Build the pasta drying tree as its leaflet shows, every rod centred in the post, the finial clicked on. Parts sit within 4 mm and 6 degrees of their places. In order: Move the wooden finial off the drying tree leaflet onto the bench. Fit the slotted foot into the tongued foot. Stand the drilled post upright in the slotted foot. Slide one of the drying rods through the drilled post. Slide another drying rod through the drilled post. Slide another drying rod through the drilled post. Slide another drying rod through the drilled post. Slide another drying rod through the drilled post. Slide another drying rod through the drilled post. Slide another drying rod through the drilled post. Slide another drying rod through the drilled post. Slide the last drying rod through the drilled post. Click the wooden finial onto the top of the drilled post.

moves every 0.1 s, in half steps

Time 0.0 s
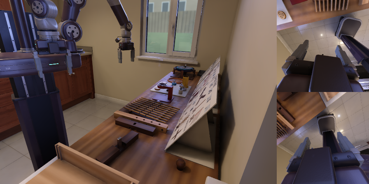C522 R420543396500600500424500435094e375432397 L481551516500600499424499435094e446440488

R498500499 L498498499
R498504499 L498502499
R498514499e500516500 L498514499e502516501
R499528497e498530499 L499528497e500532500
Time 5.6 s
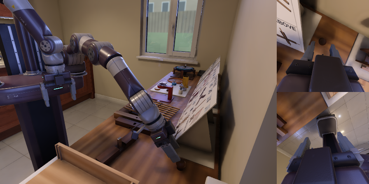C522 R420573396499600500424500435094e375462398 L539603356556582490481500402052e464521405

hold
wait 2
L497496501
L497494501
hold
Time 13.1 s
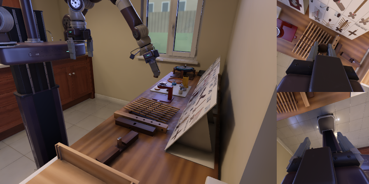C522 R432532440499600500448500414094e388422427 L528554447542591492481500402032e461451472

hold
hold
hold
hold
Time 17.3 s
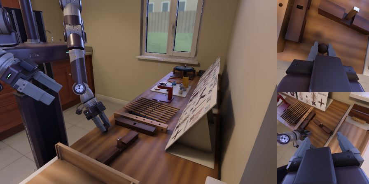C522 R438549363573566519526500403094e383445370 L465614407552582478461500408032e422505450

L499510502
hold
hold
hold
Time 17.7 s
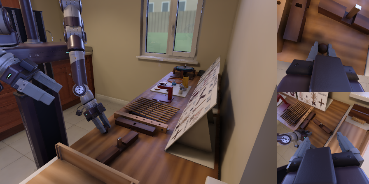C522 R438549363573566519526500403094e383445370 L465615407553582478461500408032e422507450

L499500502500500500515
hold
hold
hold
L499494504
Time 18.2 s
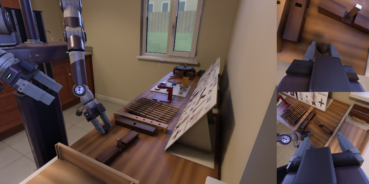C522 R438550362573566519526500403094e383445370 L465615407553582478461500408047e422506450

R499498504 L496476505
Re501500498 L496456505e499456497
Re498502506 L496440505e501438496
Re497502508 L503436509503500505500e510430495
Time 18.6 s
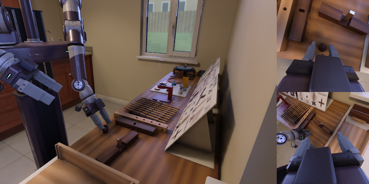C522 R438549363573566519526500403094e383445370 L464608407552582477460500408047e422498450

L532464523508502515500
L564494536513504525500
L582512544515504530500
L583514542515504532500
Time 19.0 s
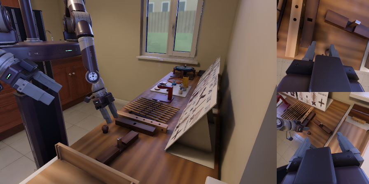C522 R438550363573566519526500403094e383446370 L475604413538591483458501409047e435490449

L564510536513504525500
L544506527509502518500
L535502520508502513500
L530502516506502513500
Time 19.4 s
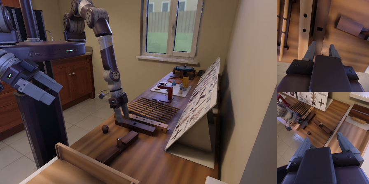C522 R438549363573566519526500403094e383446371 L486607419523597489456501410047e455486444

L525500513504500508500
L521500511503500505500
L516498508503502505500
Re502502501
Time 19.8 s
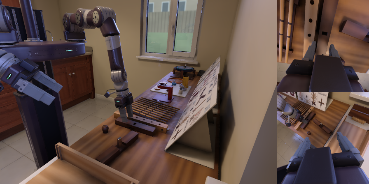C522 R438550363573566519526500403094e383445370 L490608421518598492455501410047e462486443

hold
hold
hold
hold
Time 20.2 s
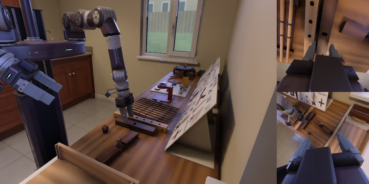C522 R438550363573566519526500403094e383446371 L490608421517598492455501411047e462486443

Re497504508 L496504501501500498500
L494510500501502498500
L496514501
L497514501
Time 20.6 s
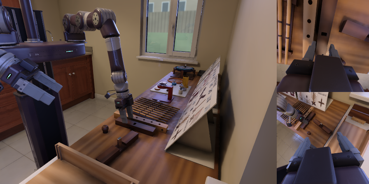C522 R438549363573566519526500403094e382446372 L490609421518598492454502411047e461488443

L497520503
L499518504
hold
hold
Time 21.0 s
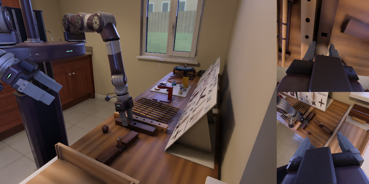C522 R438550363573566519526500403094e382446372 L490613421518598492454502411047e461491443

L497498501
hold
hold
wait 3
L496498505
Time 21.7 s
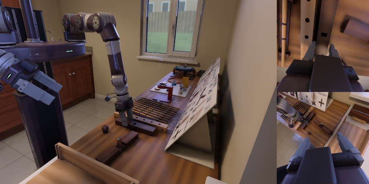C522 R438550363573566519526500403094e382446372 L490613421518598492454502411047e461491443

hold
hold
hold
L497510501
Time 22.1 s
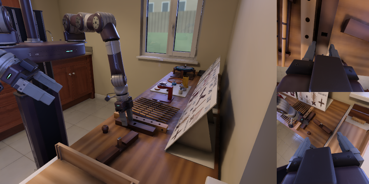C522 R438550363573566519526500403094e382446372 L490613421518598492454501411047e461491443

L497520501
L499516504
hold
hold
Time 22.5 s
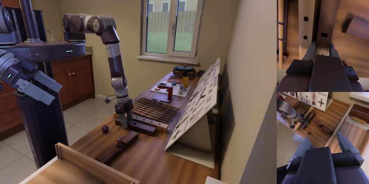C522 R438550363573566519526500403094e382446372 L490616421518598492454502411047e461494443

hold
L497498501501500498460
L497498501501500498460
L497498503500500500490
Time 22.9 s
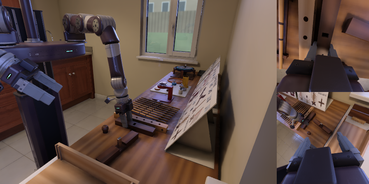C522 R438550363573566519526500403094e382446372 L490616421519598493454502411039e461494443

L499498504500500500490
L499484504500500500490
L497462503
L497436497497500501500
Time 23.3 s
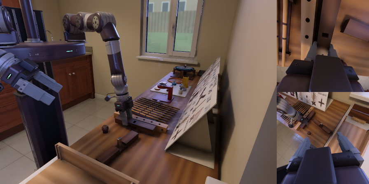C522 R438550363573566519526500403094e382446372 L490611421518598493454502411039e461491443

L491418489
L482428465499504502500
L470456431499508502500
L460482404498512499500
